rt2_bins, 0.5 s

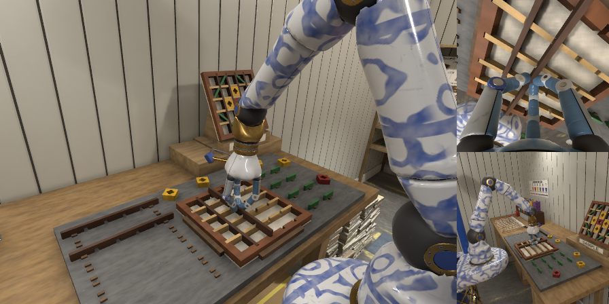R 438 75 58, -2 8 -100, 19 -98 -8, 2, tips 0 -13 146, 5 5 144, -5 5 145. Base. Camera -33 403 452, 78 -48 -39, -51 -86 4

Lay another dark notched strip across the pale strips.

0 129 128 125 122 127 128 223 128 128 128 128 128 128 128 128 128 128 128 128
